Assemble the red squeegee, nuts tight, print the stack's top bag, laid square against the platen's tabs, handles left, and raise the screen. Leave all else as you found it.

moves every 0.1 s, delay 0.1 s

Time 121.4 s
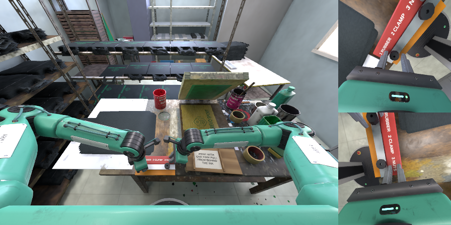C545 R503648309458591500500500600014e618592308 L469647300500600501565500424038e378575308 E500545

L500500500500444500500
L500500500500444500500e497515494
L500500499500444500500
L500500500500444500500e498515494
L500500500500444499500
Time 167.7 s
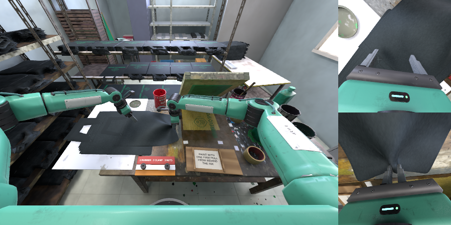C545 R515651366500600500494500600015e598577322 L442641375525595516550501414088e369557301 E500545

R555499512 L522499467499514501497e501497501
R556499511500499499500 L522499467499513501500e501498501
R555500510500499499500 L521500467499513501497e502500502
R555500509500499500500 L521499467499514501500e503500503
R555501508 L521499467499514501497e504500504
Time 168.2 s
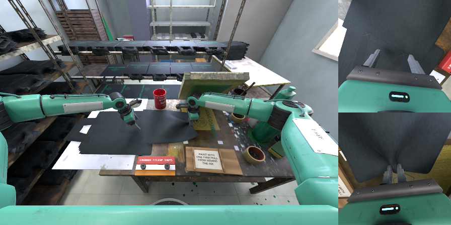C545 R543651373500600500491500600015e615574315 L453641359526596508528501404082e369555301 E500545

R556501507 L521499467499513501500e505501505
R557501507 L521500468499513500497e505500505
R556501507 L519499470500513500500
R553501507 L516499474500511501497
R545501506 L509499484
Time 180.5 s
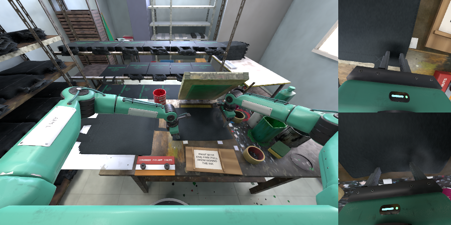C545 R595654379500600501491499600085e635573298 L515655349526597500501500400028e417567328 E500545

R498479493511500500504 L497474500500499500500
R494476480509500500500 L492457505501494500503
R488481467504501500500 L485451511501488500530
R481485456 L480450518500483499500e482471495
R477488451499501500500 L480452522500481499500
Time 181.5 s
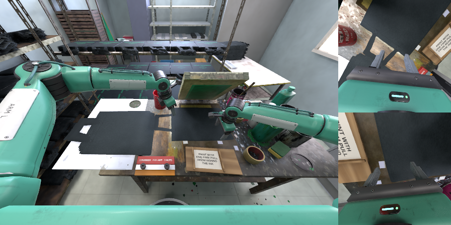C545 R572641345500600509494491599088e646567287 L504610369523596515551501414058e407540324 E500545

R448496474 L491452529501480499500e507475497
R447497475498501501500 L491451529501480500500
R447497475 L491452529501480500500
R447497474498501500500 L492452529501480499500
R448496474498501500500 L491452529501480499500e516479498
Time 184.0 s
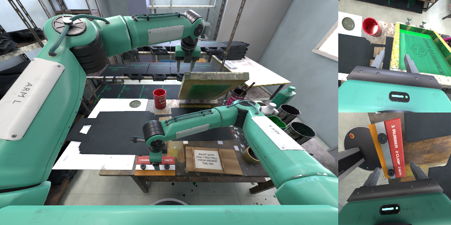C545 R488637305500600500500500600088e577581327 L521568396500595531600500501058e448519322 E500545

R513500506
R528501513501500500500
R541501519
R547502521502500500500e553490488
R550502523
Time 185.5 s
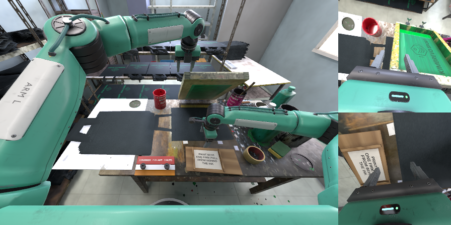C545 R556640338499600507500493600088e639570295 L521568396499595531600500501058e447518322 E500545

R549502524502500500500e520495475
R548502526e517495478
R546503529502500500500
R541504534
R536506539502500499500
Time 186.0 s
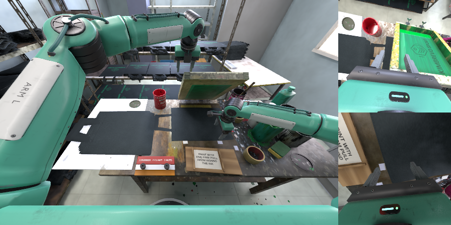C545 R580643353499600509499491600088e646568285 L521568396499595531600500501058e447519322 E500545

R529508544
R524509547502500499500
R520509544e484505521
R515511538500500500500e483505521
R509515524495500500500e480508523
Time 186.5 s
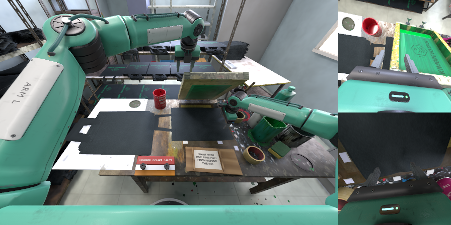C545 R593648375499599510499490599088e641570292 L521568396499595531600500501058e447518322 E500545

R503518510490500499500e479510522
R499515502492500499500e484508516
R498511499
R499505498
hold
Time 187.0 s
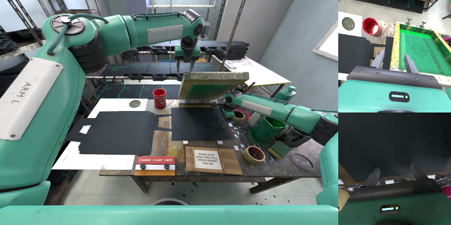C545 R594654379500600501499499600088e635573298 L521567396500595531600500501058e447518322 E500545

hold
hold
R501504498
R503504498
R505503498
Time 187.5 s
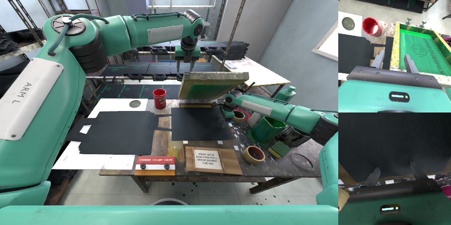C545 R595654379500600500499500600088e636573298 L521567396500595531600500501058e447519322 E500545

R506503498
hold
hold
hold
R503503498
R505503498
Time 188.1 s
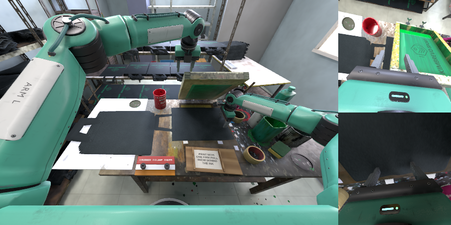C545 R596654379499600500499500600088e636573298 L521567396500595531600500501058e447518322 E500545

R506503498
R505502498
hold
hold
hold
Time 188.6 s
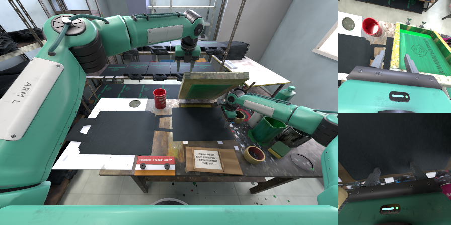C545 R597654378499600500499500600088e637573297 L521567396499595531600500501058e447518322 E500545

R502499498
R503495498
R500487497506500500500
R495480494511500500500
R489479481509500500500
R483482468504500500500
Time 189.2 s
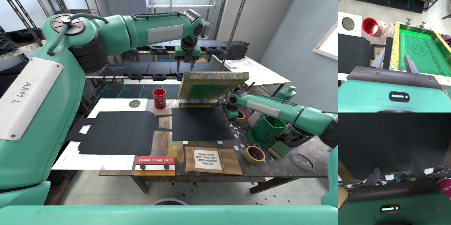C545 R597649376500600510499490600088e642570291 L521567396499595531600500501058e446518322 E500545

R478486457e514492482
R474489452499500500500e512493484
R469490452498500500500e507496490
R463491455e502499497
R457493461498500500500e495502507
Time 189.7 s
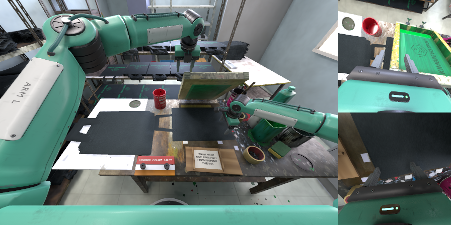C545 R584643354500599511499489599088e648567283 L521568396499595531600500501058e447518322 E500545

R452495466498500500500e489504516
R449496471498500500500e484504523
R447496474498500500500
R447496475498500500500
R447497475498500500500
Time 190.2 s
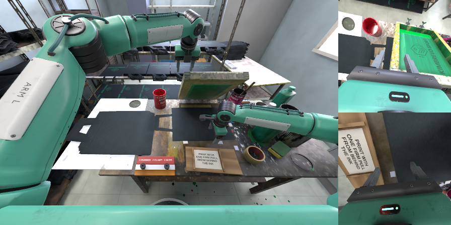C545 R559640338500600508500492600088e639569295 L521567396499595531600500501058e447518322 E500545

R447497474498500501500
R448497474498500501500e466507531
R448496475498500500500
R447496475
R447497475499500500500
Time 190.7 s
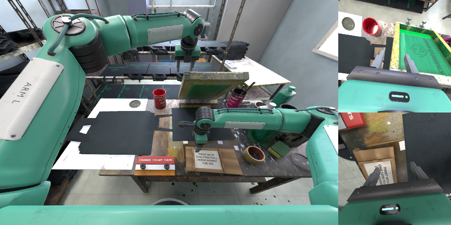C545 R532639326500600505500495600088e620573311 L521567396499595531600500501058e447518322 E500545

R448497475498500500500
R448496475
R447496475e447506523
R447497474499500501500
R449497475498500501500
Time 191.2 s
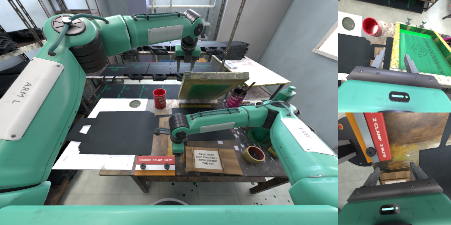C545 R505637313500600503500497600088e593578324 L521568396499595531600500501058e447518322 E500545

R456497478
R466497483499500500500
R481498491
R493499496
hold
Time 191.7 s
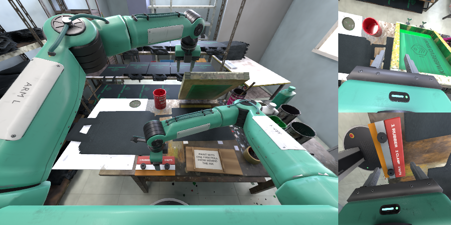C545 R488637304500600500500500600088e577581327 L521568396500595531600500501058e448518322 E500545

hold
R495510500 L500507495495500499500
R490520500500501500500 L500515491491500499500
R489526500 L500521489489500500500e509515505
R492525501 L501520489489500500500e510515505
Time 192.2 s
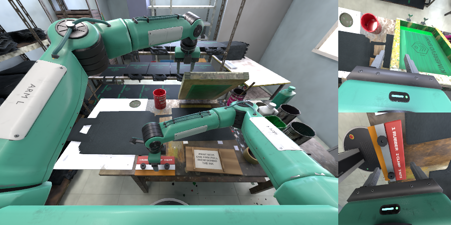C545 R485642305500600500501500600088e574585326 L522572394500597523600500501058e449522323 E500545

R495522499 L502519489489500500500e510517505
R498518499 L501517489490500500500e509517505
R499510499 L500510493493500500500e508511502
L499503497e505506501
hold
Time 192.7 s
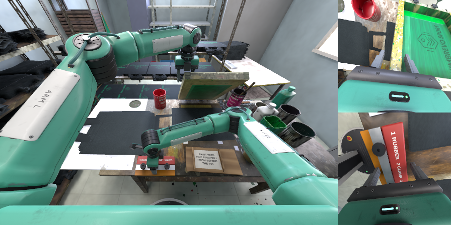C545 R483652305500600500501500600088e573589325 L522580390500600507600500501058e451527325 E500545

R500499499500500500460 L499499498501500500460
R500499499500500500460 L500498499501500500460
R500499499500500500460 L500499499500500500460
R500499499500500500460 L496499499500500500470
R499499499500500500460
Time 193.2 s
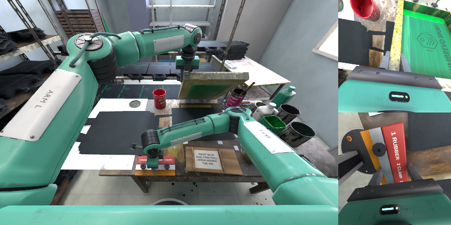C545 R483651305500600500501500600069e572589325 L522580390500600507600500500028e451527325 E500545

R499499499500500500460
hold
hold
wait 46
R499486499
R503473500
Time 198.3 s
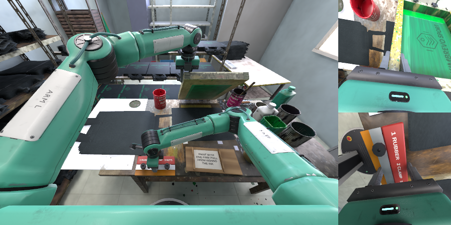C545 R483650305500600500501500600069e573588325 L523580390500600507600500500028e451527325 E500545

R518468501
R535473502
R547482504e551483494
R552489504 L495500498
R554494504501500499500 L495507489503500500500
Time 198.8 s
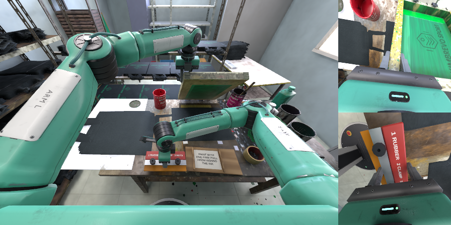C545 R502639307499600500501500600069e592580323 L522580389500600508600500500028e451527325 E500545

R554494504 L495515478506500500500
R553494504 L495525469509500500500
R554494504 L495531464509499500500e474495499
R554494504 L495536463509499500500e481497499
R554494505501500500500 L496538464508499500500e487500500
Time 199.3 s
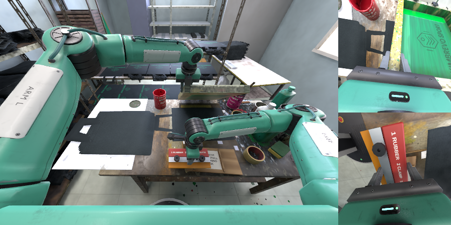C545 R531637309500600502501498600069e623574309 L522593376500597526600500500028e438523324 E500545

R553494505 L496540467508500499500e493503501
R554494505 L496542469509500499500e499505502
R554494505500499499500 L496545472509499500500e506508503
R554494505 L496546474509500500500e510511504
R554494504 L496548477509500500500e514515505
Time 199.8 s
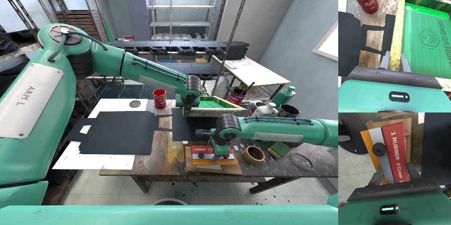C545 R560635313500600503499497600069e647567284 L522614362500589545600500500028e439524325 E500545

R552494504 L496549480508500500500e517521506
R545494504501500500500 L496550483508499500500e519527507
R534496504 L496549486508500499500e518531507
R518497502 L496541490506500500500e517527505
L496532493504500500500e514522503
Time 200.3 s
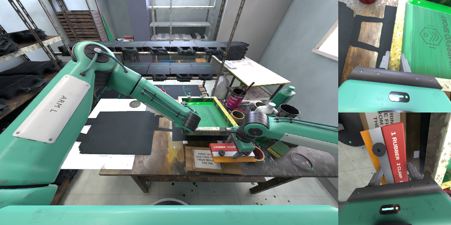C545 R580633315499600504499496600069e657563264 L522636355500579561600500500028e449535328 E500545

L496525496502500500500e508520503
L497522497502500500500e500527505
L497521498502500499500e494532506
L497522498502500500500e498531504
R499498500 L497521498502500500500e497530503
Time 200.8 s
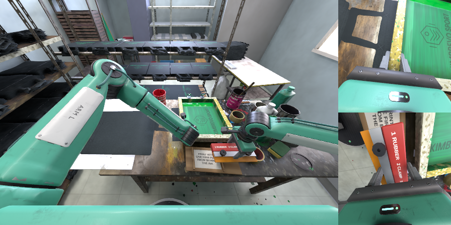C545 R581633315499600504499496600069e658563264 L522646353500574567600500500028e451547329 E500545

L497520499502500499500e492530503
L497513499e492523502
L497507499e495510501
Le497505501
hold
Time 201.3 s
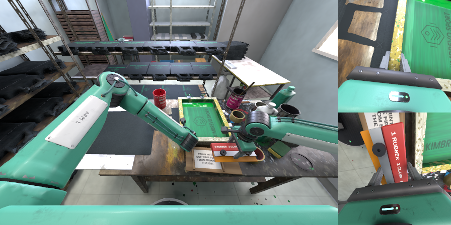C545 R581634315499600504499496600069e657563263 L522652353500572570600500500028e450556330 E500545

hold
hold
hold
hold
L497503500498500500528
hold
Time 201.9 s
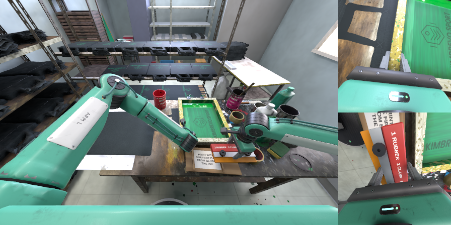C545 R581635315499600504499496600069e657563264 L522652353500572570600500500036e450557330 E500545

hold
L501501499499500499500
hold
hold
hold
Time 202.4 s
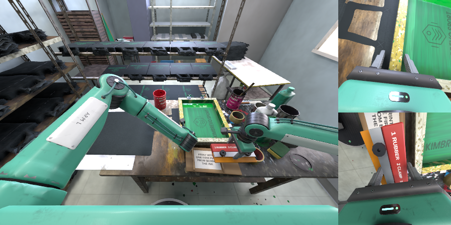C545 R581634315499600504499496600069e658563263 L522653353500573569600499500056e449557330 E500545

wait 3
L499489494499500500500
R499497501 L498476489
R495495514504500500500 L491465486499500500500e489473500
R490493530509500500500 L480464485498500500500e482470499
R486491545513500499500 L465474489e468476499
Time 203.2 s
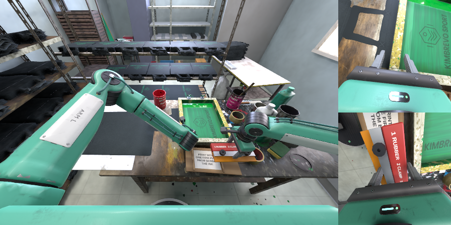C545 R579634319499600507499493600069e656563267 L519643348500574568600499500056e444547330 E500545

R483490554515500499500 L454486494e461484498
R482489559516500500500 L457494497e463489498
R483489559517500500500 L467496497e474493497
R485490559518500500500 L483497497e487497498
R486491559518500500500 Le496500499
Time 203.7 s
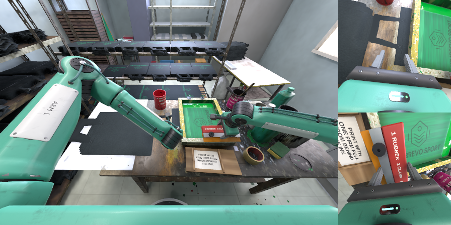C545 R572630347500594534499466594069e649565281 L501637345500574567600499500056e429541328 E500545

R487493560519500501500
R488495561521500500500 L499500499
R489496561523500500500e484512520
R490496561524500500500e482514520
R492497560524500500500e481518519
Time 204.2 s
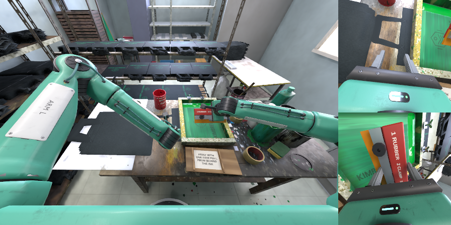C545 R566628380499576565500435576069e640571293 L501637345500574567600499500056e428541328 E500545

R492498559523500500500e480521518
R492498560523500500500e477525518
R493497559524500500500e474527518
R493499556524500500500
R494501551522500500500
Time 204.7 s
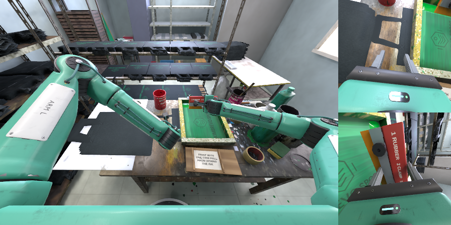C545 R562628411499543590500410543069e628584302 L501637345500575567600499500056e429541328 E500545

R495511538517500500500
R498518525513500499500
R499521513508500499500
R500519506505500500500
R500516501503500500500
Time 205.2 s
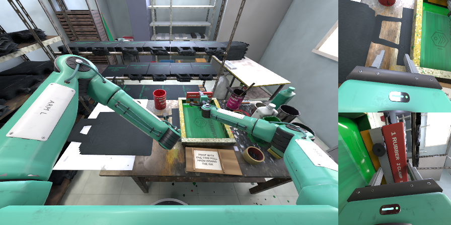C545 R561637428499520598500402520069e617598304 L501637345500574567600499500056e429541328 E500545

R500514499
R500507499
hold
hold
hold
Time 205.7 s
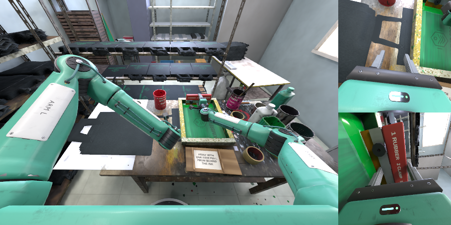C545 R561640428499518598500402518069e616601304 L501637346500574567600499500056e429541329 E500545

hold
hold
L500500501
hold
hold
L499499500
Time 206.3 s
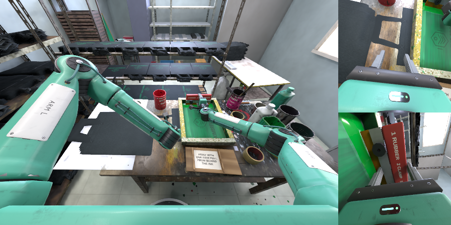C545 R561640428499518598500402518069e616601304 L501637346500574567600499500056e429541329 E500545

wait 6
R500505498491500500500e501486507
R500506496483500499500
R500508493479500499500
R500509491479499499500
R500511490478499499500 L500499499
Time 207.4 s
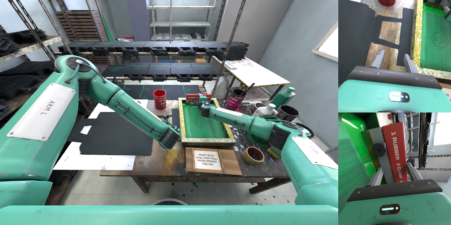C545 R561640428500537593500407537069e617589309 L501637346500574567600499501056e429541329 E500545

R500513489478500499500
R500514488479499499500
R501515483481499499500
R501515473485499499500e505485501
R502514463490500499500
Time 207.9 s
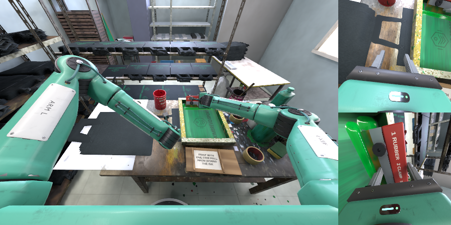C545 R561642423499565576500424565069e618577312 L501637346500574567600499500056e429541329 E500545

R502513458
R501512457495500499500
R501512457
R500512457
R500512457
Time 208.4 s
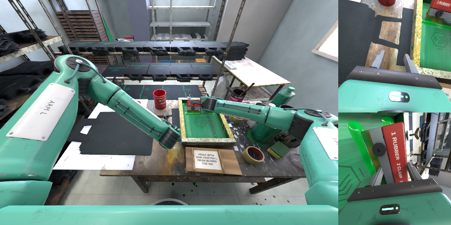C545 R561642406499567574500426567069e628577305 L501637346500574567600499500056e429541329 E500545

R501512457
R501512457e513501487
R501512458e513500487
R500512458e512502487
R500512457e512504486
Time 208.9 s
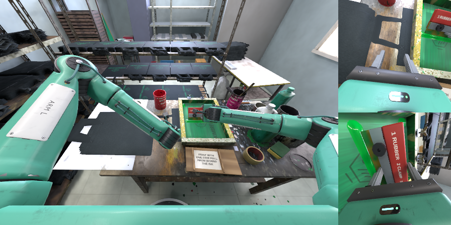C545 R561642388499567574500426567069e636577297 L501637346500574567600499500056e429541329 E500545

R500512456e512503486
R501512456e511503486
R501511457e511503486
R501512457e510502487
R500512457494499500500
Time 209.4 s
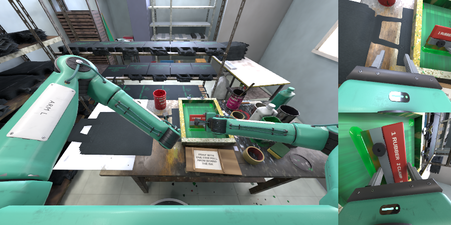C545 R561642370499567575500425567069e642578290 L501637346500574567600499500056e429541329 E500545

R500513458491500500500
R501514463486500499500
R501515470483500499500
R501514479486500499500
hold
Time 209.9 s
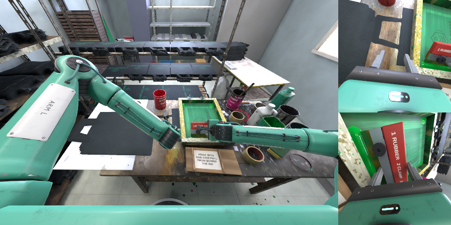C545 R561644356499577564500436577069e644576287 L501637346500574567600499500056e429542329 E500545

hold
hold
hold
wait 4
R500503497496499500500
R500496502495499499500
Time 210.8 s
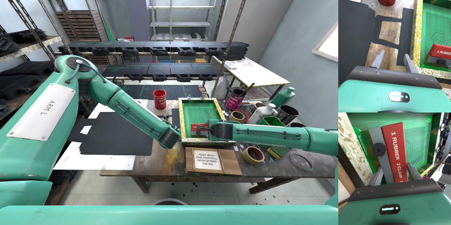C545 R561644355499579561500439579069e644575287 L501637346500574567600499500056e429541329 E500545

R500487507496500499500
R500476508496500500500
R501466501490500500500
R505461490485500500500 L501500498
R513473471483500500500e509477490 L512501499
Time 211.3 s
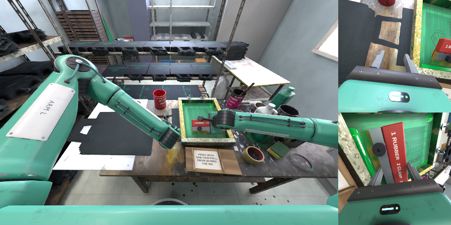C545 R562632356499588548499452588069e644567289 L501637346500574567600499500056e429541328 E500545

R520492453482500500500e516485478 L525502500
R524503444483500499500e518493472 L538503500501500501500
R525506442483500499500e518496469 L544505501
R524507442483500500500e518497466 L537510503
R522506444483501500500e515497468 L524513506
